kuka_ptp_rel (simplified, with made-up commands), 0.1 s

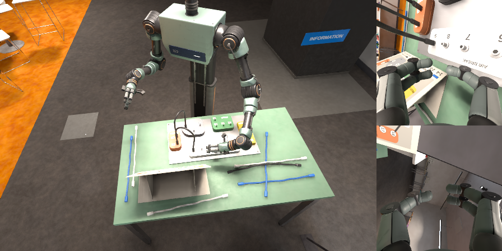R joints -14 11 129 51 -30 -59, 533 -161 421, 90 44 -1, -17 36 92, 23, tips 0 -20 129, 12 19 131, -12 20 131. L joints -2 30 73 84 -76 -77, 422 280 93, 17 -75 -63, -51 48 -71, 23, tips 0 20 129, 12 -19 131, -12 -19 131. Torso joints 887. Base. Camera 1054 489 1188, -54 -30 -78, -44 90 -4

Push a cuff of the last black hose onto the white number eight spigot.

L: PTP_REL {A1 -0.04, A2 0.08, A3 0.02, A4 0.14, A5 -0.01, A6 -0.40}
L: GRIP(22.8)
